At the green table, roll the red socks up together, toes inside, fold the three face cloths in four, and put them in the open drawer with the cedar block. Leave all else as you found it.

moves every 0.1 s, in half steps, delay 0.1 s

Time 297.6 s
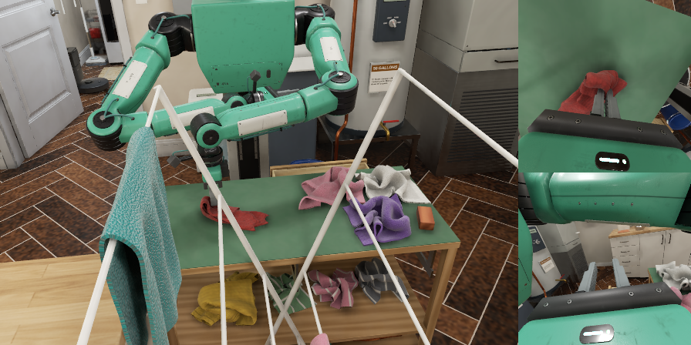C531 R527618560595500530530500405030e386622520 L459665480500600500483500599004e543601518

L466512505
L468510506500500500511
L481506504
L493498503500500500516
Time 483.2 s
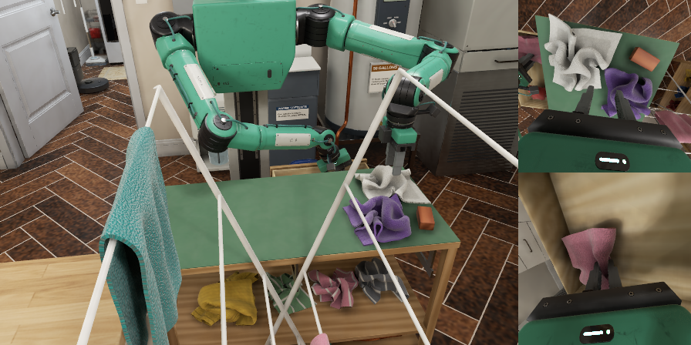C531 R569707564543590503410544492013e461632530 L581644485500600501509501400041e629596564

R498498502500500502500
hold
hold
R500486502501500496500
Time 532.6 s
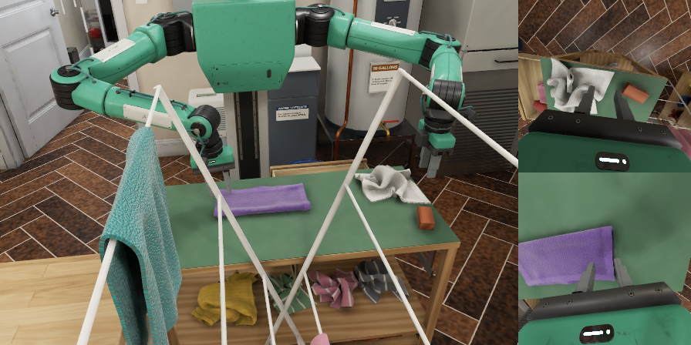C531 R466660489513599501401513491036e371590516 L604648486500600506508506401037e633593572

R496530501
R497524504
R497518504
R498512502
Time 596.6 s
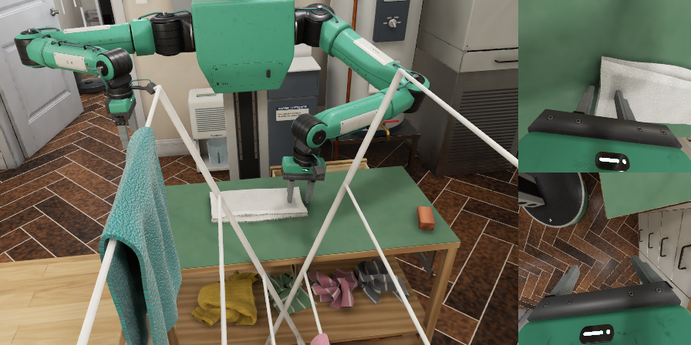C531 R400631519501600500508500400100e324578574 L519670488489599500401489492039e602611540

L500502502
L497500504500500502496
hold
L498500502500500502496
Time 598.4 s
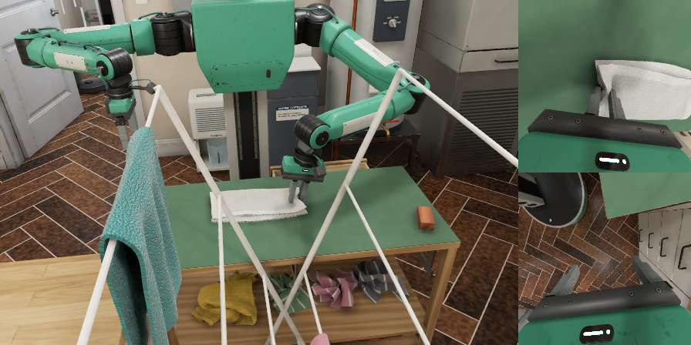C531 R400631519501600500508500400100e324578574 L516670488481598498402481492012e603613542

L498500502500500500496
hold
L498502502
hold
L497500504
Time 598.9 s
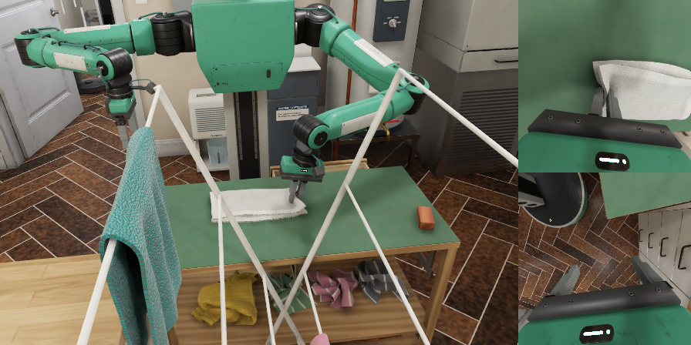C531 R400631519501600500508500400100e324578573 L516670488482598499402482492007e603613541

hold
L498502502
hold
hold
hold
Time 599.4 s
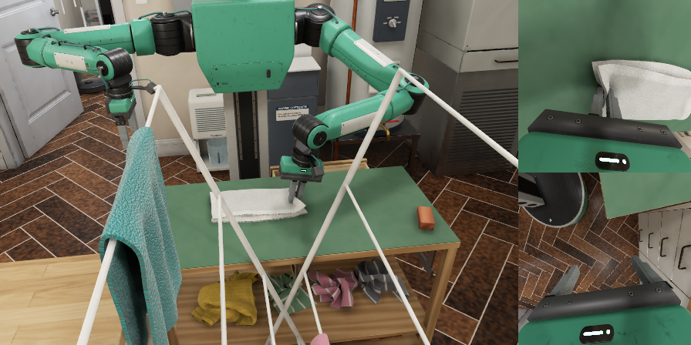C531 R400631519501600500508500400100e324578573 L515670488482598499402482492007e602613541

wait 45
L498500502
hold
hold
L500500502
hold
hold
L500488502500500498500
L498478502501500496500
L496472501499500496500
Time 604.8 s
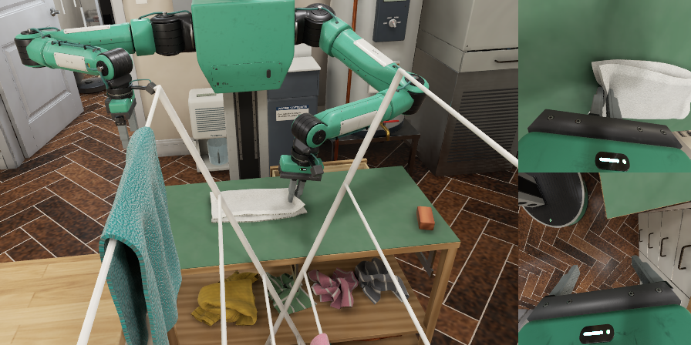C531 R400631519501600500508500400100e324578574 L515668488483599499402483492007e602612540

L494468501499500494500
L491466502501500494500
L489466502502500492500
L487466501500500492500
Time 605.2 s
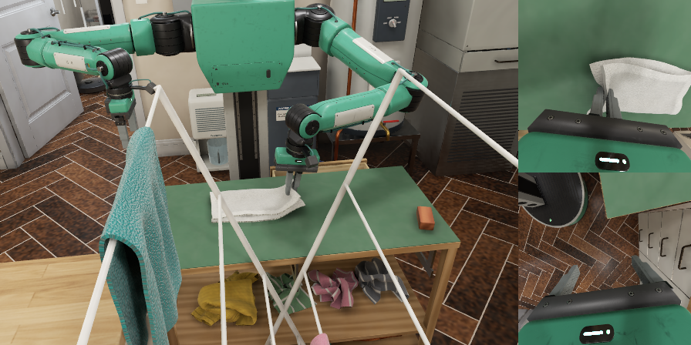C531 R400631519501600500508500400100e324578574 L513661488488599499401488492007e599608537

L484466501500500492500
L480466500502500490500
L476468499502500488500
L471470500501500486500
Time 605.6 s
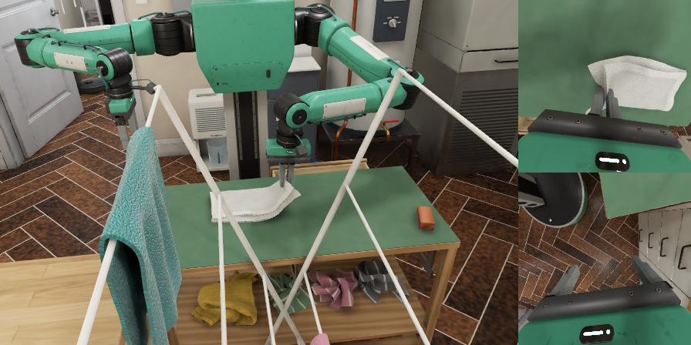C531 R400631519501600500508500400100e324578574 L508654487496600500400496492007e593604531

L469472502501500486500
L467472501501500484500
L465476501502500482500
L461480500500500482500e437472469
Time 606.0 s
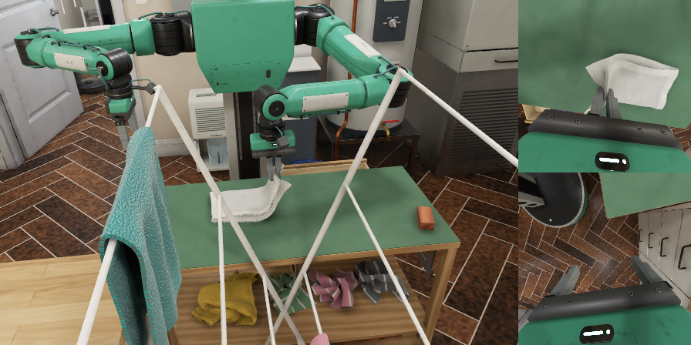C531 R400631519501600500508500400100e324578573 L500648487508600501401508491007e581599524

L463486501501500484500e441464471
L465494501501500486500e442458474
L465500501501500486500e439466477
L465506501501500486500e439472481
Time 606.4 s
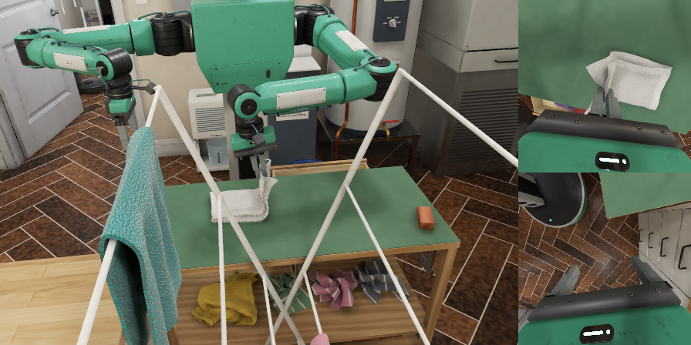C531 R400631519501600500508500400100e324578573 L492647487520598502402520491007e569591519

L465510501501500486500e436470483
Re501498496 L467512501500500488500
L467514499500500488500
L469518502500500488500e436494493
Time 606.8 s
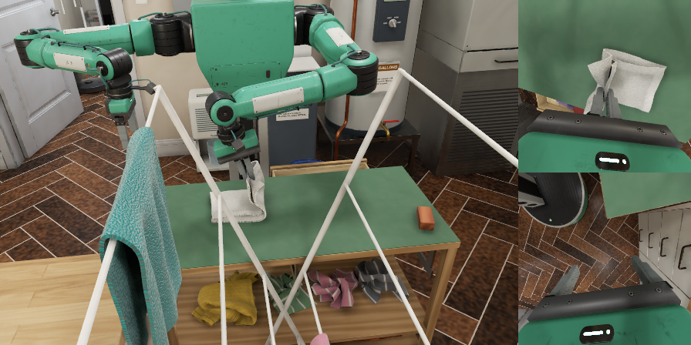C531 R400631519501600500508500400100e324577573 L484650486530595503405530492007e555587516

L469520502500500488500e438484495
L471518500500500488500e440488496
Re503506496 L473516501500500490500
L473514501500500490500
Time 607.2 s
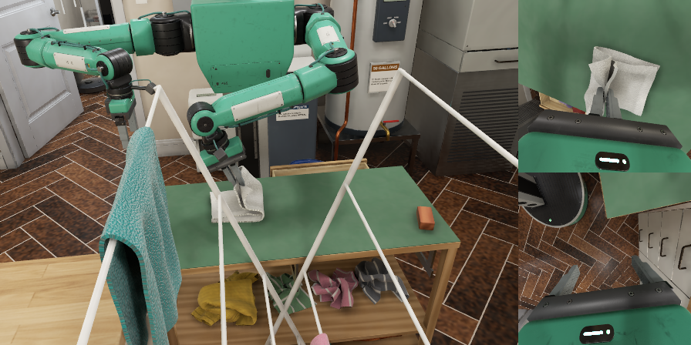C531 R400631519501600500508500400100e324578573 L478655486538592504408538492007e543585515

L476514499500502490500
L479520502502502492500
L480516500500500492500
L482518500500500492500
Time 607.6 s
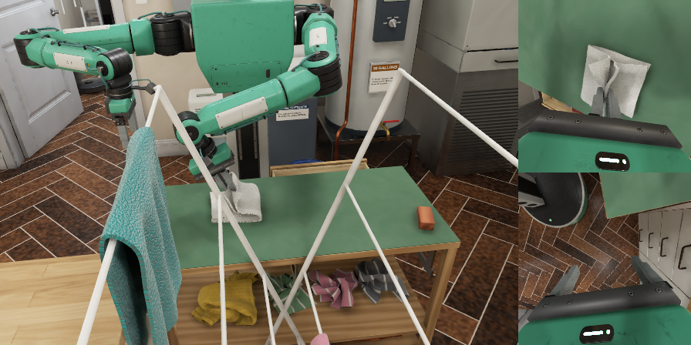C531 R400631519501600500508500400100e324577573 L472658485545589504411545492007e533587516

L481518502499500494500
L484518501499500496500
L485520501501500496500
L492512500
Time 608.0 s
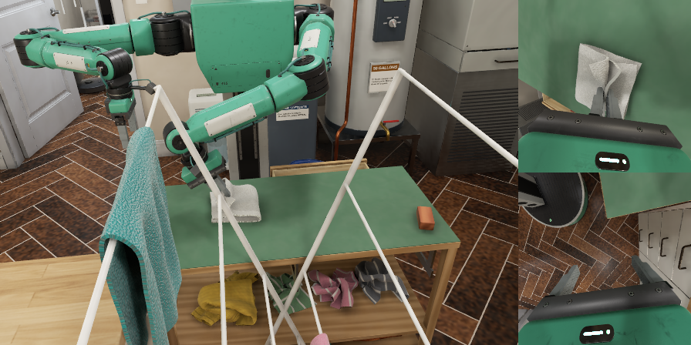C531 R400631519501600500508500400100e324577573 L468663485548587505413549493007e525590517

hold
hold
hold
hold
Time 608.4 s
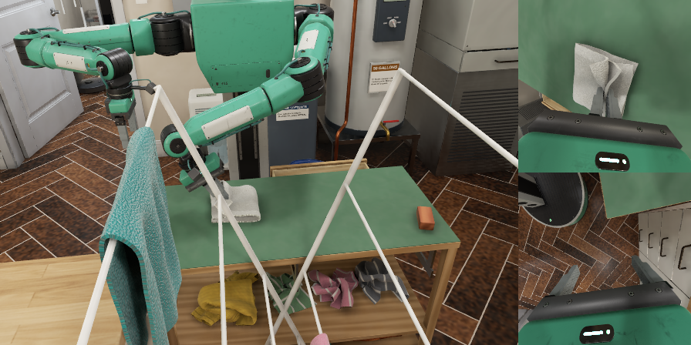C531 R400631519501600500508500400100e324577573 L468663485549587505413549493007e524590518

L500498502
L497498504
L497498504
L498498502
hold
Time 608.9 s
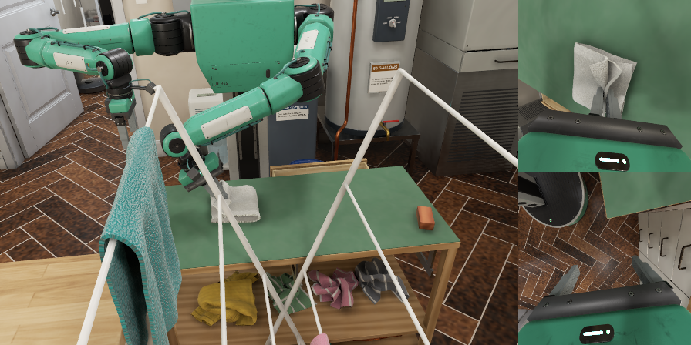C531 R400631519501600500508500400100e324577573 L467663485549587505413549493007e523590518

L502496502500500502508
L502496502
L502496502499500504513
L500496502499500506500
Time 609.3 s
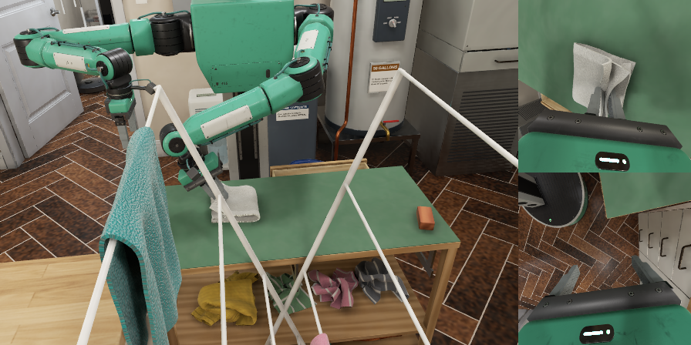C531 R400631519501600500508500400100e324577573 L467663485548588504412548493023e524590518

L498494502498500508510
L496496501498500510500
L496496501500500512508
L496496501500500512500
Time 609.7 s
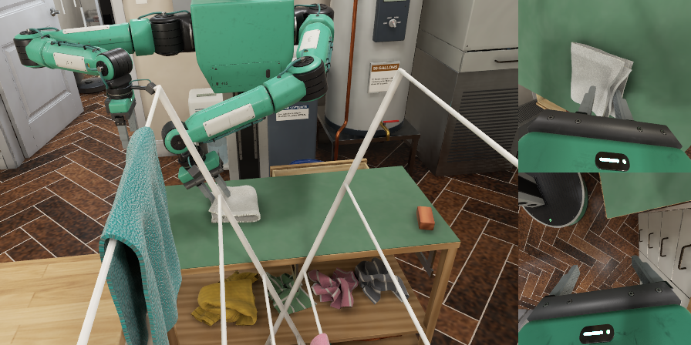C531 R400631519501600500508500400100e324577573 L466663485542591504410542492042e528590517

L493496503500500512506
L495494503500500512500
L498494502498500512504
L500492502498500512500
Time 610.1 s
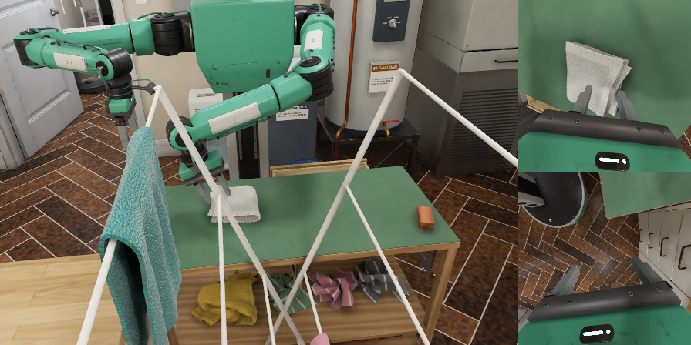C531 R400631519501600500508500400100e324577573 L464662485533594503406533492052e532590516

L500490502500500510503
L502486502500500510500
L504482503498500510500
L506478501498500510500
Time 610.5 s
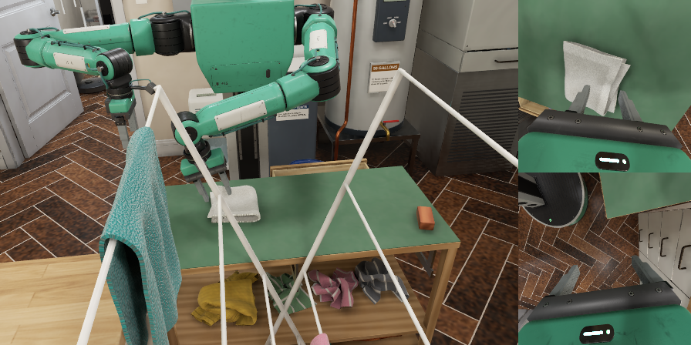C531 R400631519501600500508500400100e324577573 L464660485526597502404526492055e537589516

L507476504500500510504
L510474502500500510500
L508472502500500510500
L509470504500500510500
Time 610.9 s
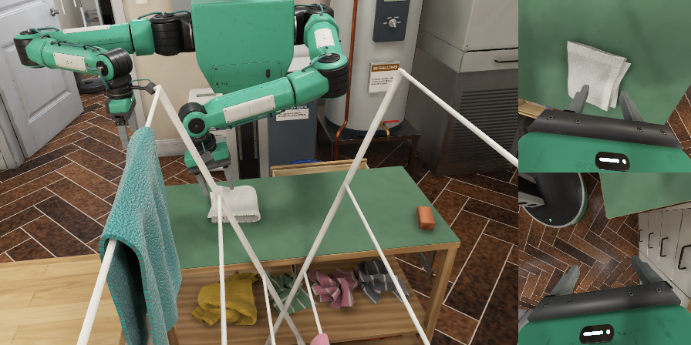C531 R400631519501600500508500400100e324577573 L465655485518598502402519492059e543587515

L509472504498500510500
L508482502499500506500
hold
L502498502
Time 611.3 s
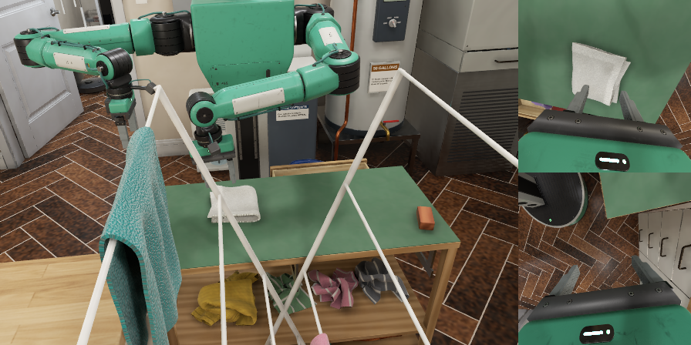C531 R400631519501600500508500400100e324577573 L467650485513599501401513492059e547586515

hold
L505498503500500502500
L520498502498500508500
L536500503499500514500
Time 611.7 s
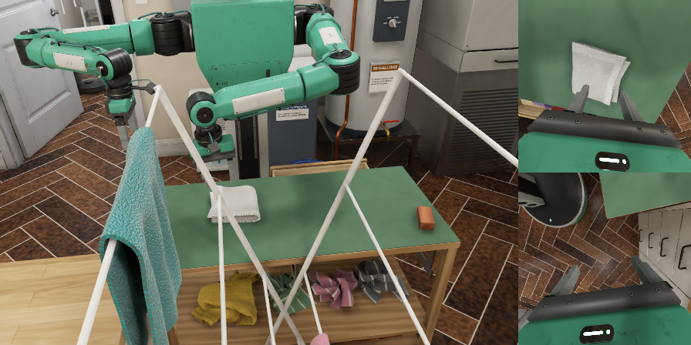C531 R400631519501600500508500400100e324577573 L467651485512599501401512492059e550586515

L542502505499500516500
L542504505499500516500
L536506503499500514500
L532506503500500512497
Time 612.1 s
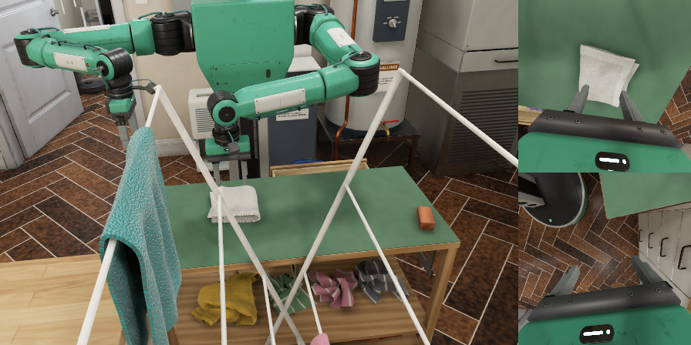C531 R400631519501600500508500400100e324577573 L476652485500600500400500492059e565589517

L528508504500500512500
L528510504500500512500
L524510503498498510500
L520510504498500508500
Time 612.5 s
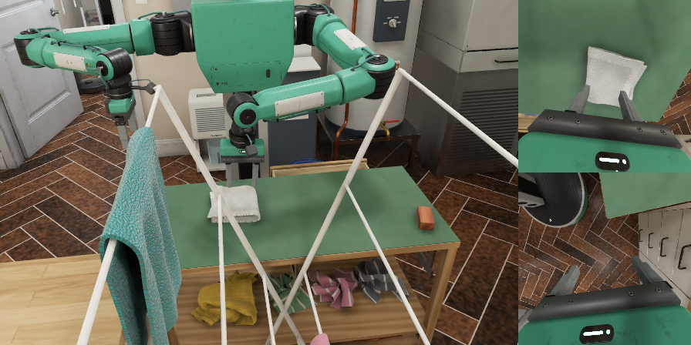C531 R400631519501600500508500400100e324577573 L482654485491600499401491492056e574592520

L515518505500500508500
L514524503500500508497
L514526503499500506500
L512526502499500506500
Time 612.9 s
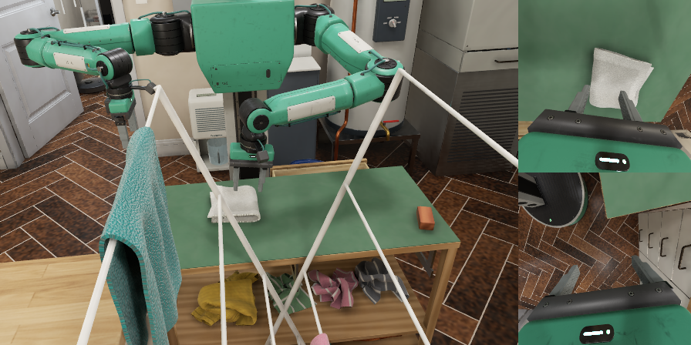C531 R400631519501600500508500400100e324577573 L485658486486599499401486492053e579596523

L508528502
L504526503500500502500
L502524502
L502522502
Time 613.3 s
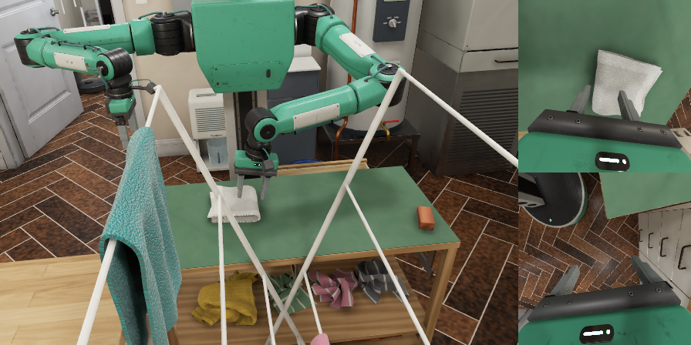C531 R400631519501600500508500400100e324577573 L486664486483599499402483492053e580599524

L502520502
L502518502
L502512502
hold
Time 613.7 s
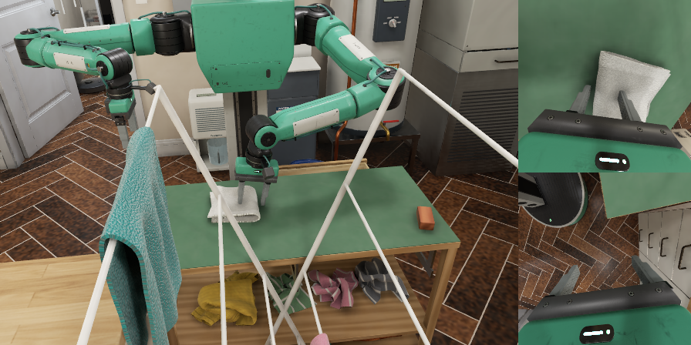C531 R400631519501600500508500400100e324577573 L486669486483599499402483492053e580602524

hold
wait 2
L500500502500500500496
hold
L498500502500500502495
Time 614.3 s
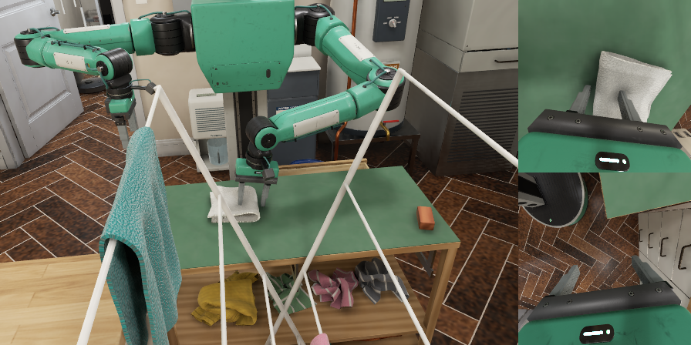C531 R400631519501600500508500400100e324577573 L486669486483599499402483492049e579602524

L498500502
L498500502499500504495
L496500501499500506500
L496500501499500504494
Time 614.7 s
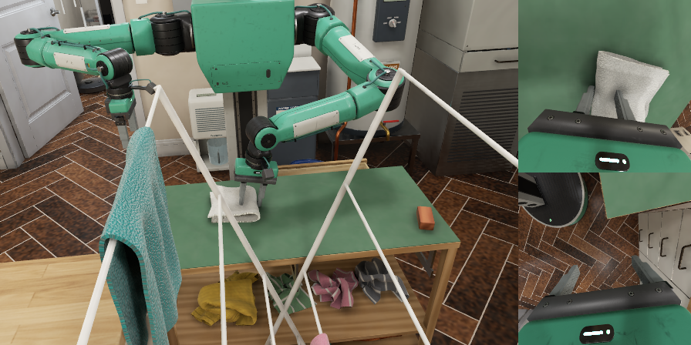C531 R400631519501600500508500400100e324577573 L485669486480598498402480492039e580603525

L494498501499500504500
L496500501501500506495
L495500503500500508500
L496500501498500508496
